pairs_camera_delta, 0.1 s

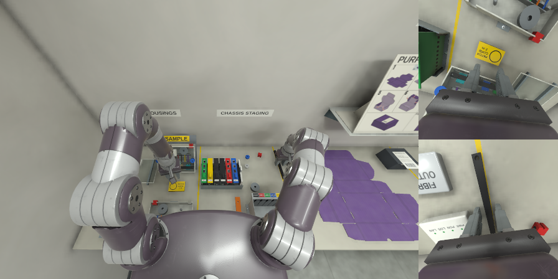R 440 148 943, 2 63 78, -100 2 1, 32. L -183 189 778, 0 63 78, -98 16 -13, 37. Base. Head 0 52. Camera 846, 0 -62 -78

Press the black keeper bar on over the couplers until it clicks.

R: position x=+1 y=-1 z=+0 rotation rx=-0.1 ry=+0.3 rz=+0.4 grip=-32 | L: position x=+0 y=+0 z=+0 rotation rx=-0.1 ry=+0.0 rz=+0.0 | base forward=+0 left=+0 turn_left=+0.0
